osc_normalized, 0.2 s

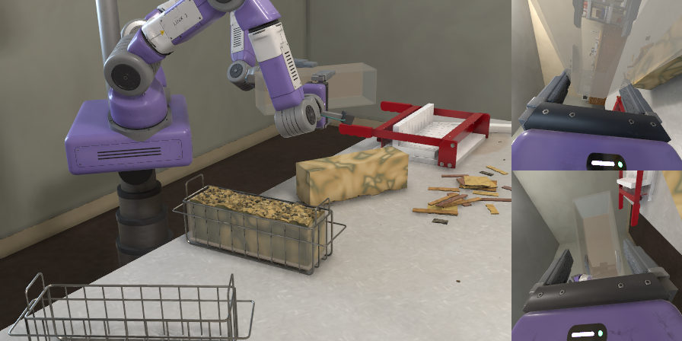R 484 -204 265, 53 85 0, 0 0 -100, 94. L 472 -73 263, 72 -69 0, 0 1 -100, 90. Camera 122 -1645 629, 12 93 -35, 99 -14 -4

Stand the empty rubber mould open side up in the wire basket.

[-0.008, 0.079, -0.007, 0.010, 0.001, 0.000, -1.00, 0.000, 0.000, 0.000, 0.000, 0.000, 0.000, -0.71]
